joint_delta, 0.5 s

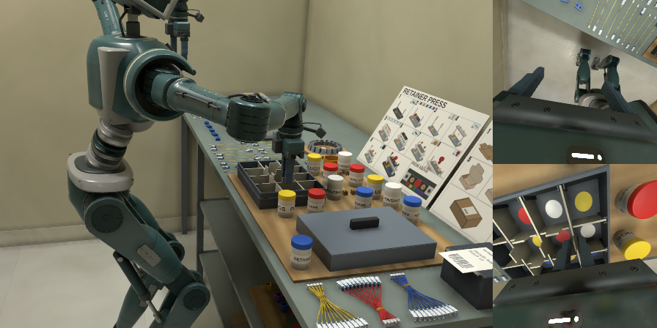R joints 80 74 -87 120 -96 86 56, 374 -318 70, 0 0 -100, -16 -99 0, 17. L joints 13 128 26 132 -37 90 -134, 240 258 324, 0 0 -100, 0 -100 0, 110. Torso joints 346. Base. Camera -271 -1431 566, 40 85 -34, 91 -41 4

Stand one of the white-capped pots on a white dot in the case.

R520498519495524530494540 B500500500
